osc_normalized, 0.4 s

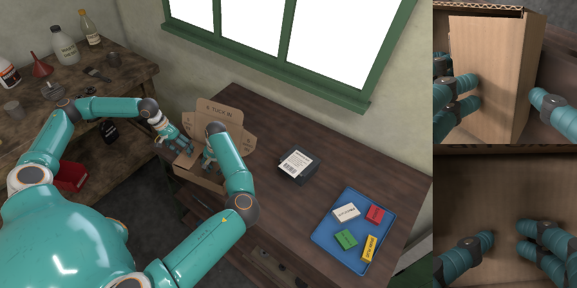R 577 -10 842, -1 8 -100, -24 97 8, 20, tips 0 -19 146, 12 18 147, -12 18 146. L 543 119 891, 17 -42 -89, -21 87 -45, 46, tips 0 31 145, 12 -33 147, -12 -31 147. Base. Camera 116 -459 1735, 48 45 -75, 65 -76 -4

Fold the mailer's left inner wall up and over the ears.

[0.000, 0.000, 0.000, 0.000, 0.000, 0.000, 0.63, 0.000, 0.000, 0.000, 0.000, 0.000, 0.000, 0.000, 0.000, 0.000, 0.002, -0.023, -0.147, 0.354, 0.077, -0.001, 0.42, 0.000, -0.029, -0.006, 0.000, 0.034, -0.012, 0.000, 0.031, -0.007, 0.000, 0.000, 0.000]
